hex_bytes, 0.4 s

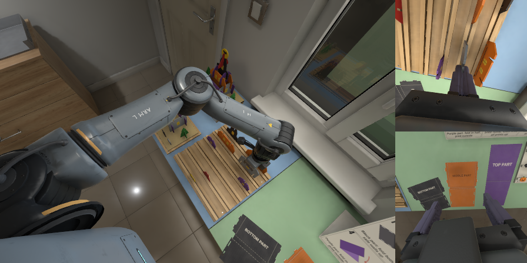R 416 583 -205, 0 100 0, 68 0 -74, 94. L 233 724 207, 0 100 1, 79 -1 61, 3. Base. Head 47 63. Camera 837, 0 89 46, 100 0 0

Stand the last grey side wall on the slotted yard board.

800800800800800800000C257316648027ED4C6FFF800800800800800
